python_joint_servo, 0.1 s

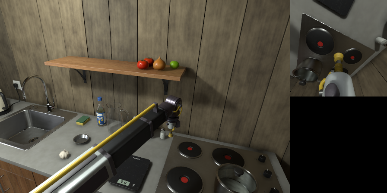R joints -21 101 191 78 0 -101 26, 735 266 198, 0 0 -100, 8 100 0, 40. Torso joints 662. Camera 265 -372 761, 41 82 -40, 90 -44 2
arm.servo_j([-0.371, 1.767, 0.191, 0.078, -0.001, -1.765, 0.446])
arm.gripper.move(0.040)
torso.move(0.662)

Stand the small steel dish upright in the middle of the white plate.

arm.servo_j([-0.444, 1.758, 0.179, 0.068, -0.001, -1.757, 0.572])
